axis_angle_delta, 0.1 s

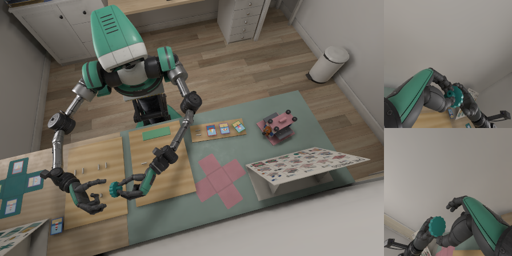R 724 -160 300, 7 100 3, 100 -7 4, 74, tips 15 2 125, 23 91 125, 6 91 125, -10 40 67, -21 39 59. L 727 -85 304, -6 -100 -5, -100 6 -3, 10, tips 15 -30 125, 23 -55 125, 7 -54 125, -11 -43 56, -22 -42 51. Base. Camera 886 179 1021, -43 7 -90, 24 97 -4

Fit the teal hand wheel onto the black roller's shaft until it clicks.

right position: -0.1 0.3 0.0; rotation: -0.41 0.88 0.23 1.1; gripper: 7.4; thumb: 0.0 0.0 0.0; index: 0.0 0.0 0.0; ring: 0.0 0.1 0.0; little: 0.0 0.0 0.0
left position: 0.0 0.0 0.0; gripper: 0.0; thumb: 0.0 -1.4 -0.4; index: -0.2 0.8 -0.3; middle: -0.1 0.7 -0.4; ring: 0.0 0.0 0.0; little: 0.0 0.0 0.0
base: 0.0 0.0 0.0
